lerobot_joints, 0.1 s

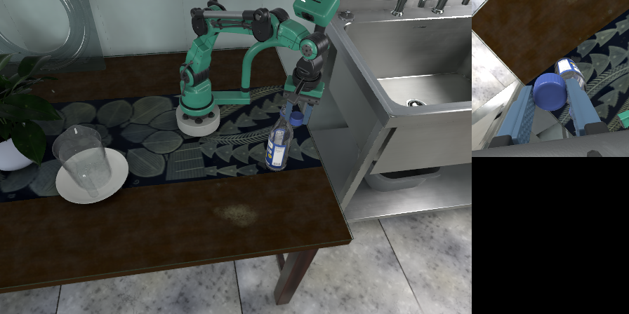R joints -43 22 70 0 90 -117, 267 246 280, 0 0 -100, -35 -94 0, 30. Camera 800 69 800, -62 5 -78, 4 100 3
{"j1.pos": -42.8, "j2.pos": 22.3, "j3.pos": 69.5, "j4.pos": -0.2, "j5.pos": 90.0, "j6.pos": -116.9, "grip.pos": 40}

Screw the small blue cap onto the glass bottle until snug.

{"j1.pos": -46.4, "j2.pos": 17.6, "j3.pos": 67.5, "j4.pos": -0.2, "j5.pos": 89.9, "j6.pos": -135.8, "grip.pos": 27}
